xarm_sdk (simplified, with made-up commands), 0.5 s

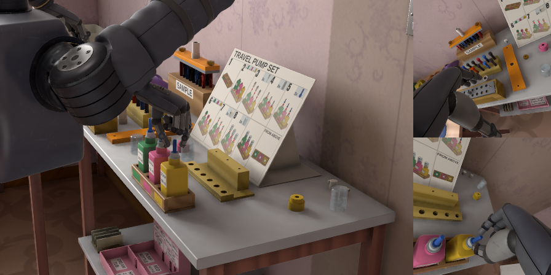R 352 -89 969, 5 -6 -100, 66 -75 8, 8, tips 16 31 124, 16 64 126, 7 44 67, -10 40 60, -22 41 54. L 397 395 1081, 0 0 -100, -100 0 0, 96, tips 15 12 123, 21 -106 124, 4 -106 125, -13 -107 122, -28 -104 102. Base. Camera -428 -1013 1413, 65 68 -34, 73 -68 1
right.set_servo_cartesian([351.9, -89.2, 969.5, 175.4, 0.0, 41.5])
right.set_gripper_position(72)
right.move_thumb(15.6, 30.7, 124.3)
right.move_index(15.5, 63.8, 125.9)
right.move_middle(6.6, 43.7, 67.1)
right.move_ring(-9.8, 40.4, 60.5)
right.move_little(-22.0, 40.7, 54.1)
left.set_servo_cartesian([397.2, 395.1, 1080.5, 180.0, 0.0, -90.0])
left.set_gripper_position(850)
left.move_thumb(15.0, 12.0, 123.1)
left.move_index(21.1, -105.7, 124.2)
left.move_middle(3.9, -106.2, 125.3)
left.move_ring(-12.6, -106.9, 121.5)
left.move_little(-28.1, -104.4, 102.2)
base.move(0.0, 0.0, 0.0)

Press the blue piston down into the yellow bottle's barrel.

right.set_servo_cartesian([352.0, -89.2, 992.6, 175.5, 0.0, 41.5])
right.set_gripper_position(73)
right.move_thumb(15.7, 30.3, 124.3)
right.move_index(15.4, 63.8, 125.8)
right.move_middle(6.7, 43.4, 74.3)
right.move_ring(-9.8, 40.4, 64.5)
right.move_little(-21.5, 39.3, 59.0)
left.set_servo_cartesian([397.3, 395.0, 1080.4, 180.0, 0.0, -90.0])
base.move(-0.2, 0.0, 0.0)
